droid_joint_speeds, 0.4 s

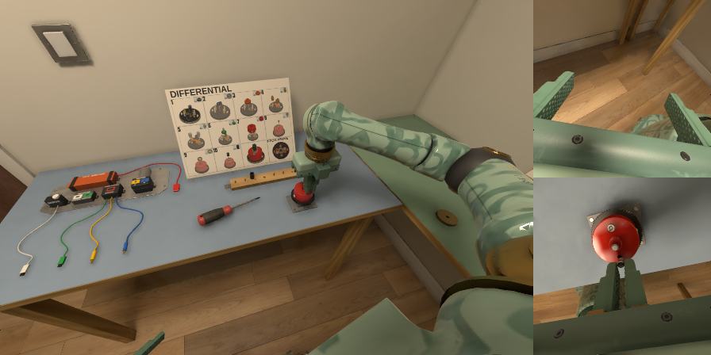R joints 60 60 -52 113 116 -123 -81, 449 -318 898, 1 0 -100, -20 -98 0, 8. L joints -16 44 -31 113 81 -19 126, 290 135 698, 45 -73 -52, -82 -57 9, 110. Torso joints 286. Base. Camera 160 -36 1323, 63 -32 -71, -45 -89 0

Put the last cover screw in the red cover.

[0.00, -0.01, 0.00, 0.00, -0.01, 0.00, 0.00, 0.93, 0.00, 0.00, 0.00, 0.00, 0.00, 0.00, 0.00, 0.00, 0.000, 0.000, 0.000, 0.000]
